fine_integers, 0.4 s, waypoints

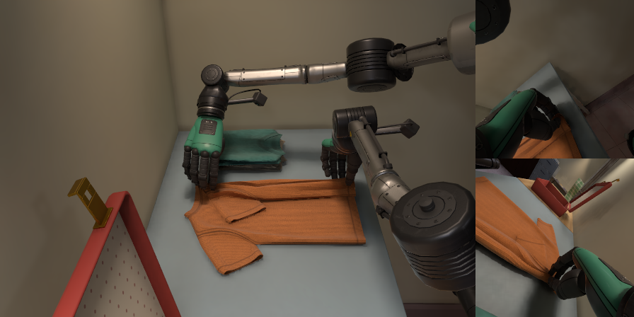R 590 -334 33, 12 13 -98, 10 98 15, 0, tips 17 43 122, 22 58 126, 4 58 125, -13 51 122, -27 54 109. L 296 -321 33, -1 0 -100, 6 100 0, 0, tips 16 -45 122, 20 -60 125, 4 -59 125, -12 -54 122, -27 -56 109. Base. Camera 499 539 630, 3 -85 -53, -100 0 -5
58969,-33443,3336,1575,30158,2135,0,1692,4347,12200,2212,5798,12555,408,5769,12519,-1272,5145,12161,-2748,5356,10939,29627,-32056,3310,-873,-31322,67,0,1595,-4534,12152,1990,-6049,12535,443,-5867,12482,-1217,-5430,12198,-2742,-5586,10931,0,0,0

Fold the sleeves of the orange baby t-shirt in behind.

58932,-33971,2864,1473,30131,2166,0,1868,6678,11010,1966,4072,11796,455,4955,12152,-1273,5137,12161,-2760,5387,10940,29534,-32580,2844,-864,-31338,103,0,1897,-6816,10950,1987,-4272,11848,474,-5117,12152,-1212,-5429,12184,-2739,-5581,10932,8,9,-1
